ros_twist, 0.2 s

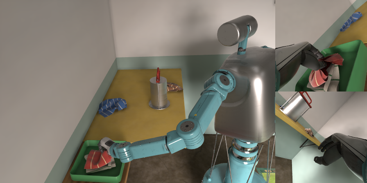R 308 -232 1, 66 10 -75, 74 11 67, 30, tips 15 24 124, 21 68 125, 4 69 125. L 412 706 58, 48 2 -88, -88 -3 -48, 5, tips 15 -36 124, 21 -56 126, 4 -56 125. Base. Camera -366 1131 865, 66 -57 -48, -69 -72 -8

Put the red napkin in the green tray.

right_twist: {linear: {x: 0.000, y: 0.000, z: 0.000}, angular: {x: 0.00, y: 0.00, z: 0.00}}
right_gripper: {position: 0.030}
right_thumb: {thumb_x: 0.000, thumb_y: 0.000, thumb_z: 0.000}
right_index: {index_x: 0.000, index_y: 0.000, index_z: 0.000}
right_middle: {middle_x: 0.000, middle_y: 0.000, middle_z: 0.000}
left_twist: {linear: {x: 0.008, y: -0.002, z: 0.007}, angular: {x: -0.02, y: -0.06, z: 0.07}}
left_gripper: {position: 0.019}
left_thumb: {thumb_x: 0.001, thumb_y: 0.057, thumb_z: 0.004}
left_index: {index_x: 0.000, index_y: -0.057, index_z: -0.001}
left_middle: {middle_x: 0.000, middle_y: -0.052, middle_z: -0.001}
cmd_vel: {linear: {x: 0.000, y: 0.000}, angular: {z: 0.00}}
